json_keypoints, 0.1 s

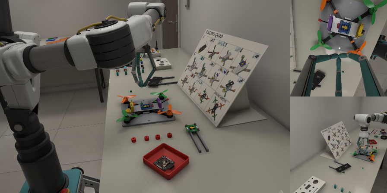R 527 12 81, -3 1 -100, -96 28 3, 4, tips 0 -8 199, 7 4 199, -8 5 199. Base. Camera 468 -859 428, 7 90 -42, 99 -11 -8
{"arm": {"points": [530.4, 9.9, 200.8, 538.5, 8.2, 80.5, 515.6, 14.9, 81.2], "thumb": [0.0, -7.9, 199.0], "index": [6.9, 4.1, 199.4], "middle": [-7.8, 4.6, 199.1]}, "base": [0.0, 0.0, 0.000]}

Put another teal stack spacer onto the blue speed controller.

{"arm": {"points": [539.0, -52.9, 206.0, 545.1, -54.7, 85.8, 525.6, -49.0, 86.4], "thumb": [0.0, -2.4, 197.1], "index": [-1.1, -0.6, 196.3], "middle": [-0.7, 0.3, 196.0]}, "base": [0.0, 0.2, 0.000]}
